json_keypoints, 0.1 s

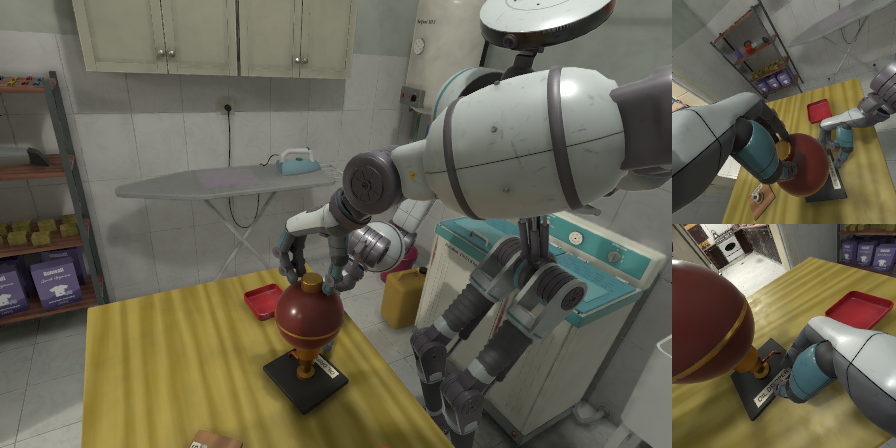R 579 132 35, 19 74 -64, 86 -45 -26, 13, tips 22 35 154, 23 81 155, 9 54 93. L 613 182 248, 0 1 -100, -61 79 1, 46, tips 21 -25 153, 30 -91 154, 6 -91 155. Camera 778 709 639, -31 -83 -45, -95 31 9
{"right": {"points": [555.9, 42.8, 112.6, 564.8, 139.1, 39.6, 592.9, 124.5, 31.2], "thumb": [21.7, 34.6, 153.7], "index": [22.9, 81.2, 155.0], "middle": [8.6, 54.4, 93.0]}, "left": {"points": [612.9, 180.5, 368.4, 592.8, 207.5, 248.6, 633.1, 155.6, 248.2], "thumb": [21.2, -24.9, 153.5], "index": [29.6, -90.8, 154.5], "middle": [5.7, -91.2, 154.9]}}

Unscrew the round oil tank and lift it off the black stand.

{"right": {"points": [559.6, 44.9, 91.7, 558.6, 143.3, 19.0, 599.1, 121.6, 4.9], "thumb": [21.6, 34.2, 153.8], "index": [12.5, 110.9, 155.1], "middle": [8.6, 54.2, 93.3]}, "left": {"points": [616.1, 182.5, 366.4, 602.2, 212.6, 246.5, 629.4, 152.8, 246.3], "thumb": [21.1, -24.1, 153.4], "index": [30.0, -91.5, 154.4], "middle": [5.7, -91.1, 154.9]}}
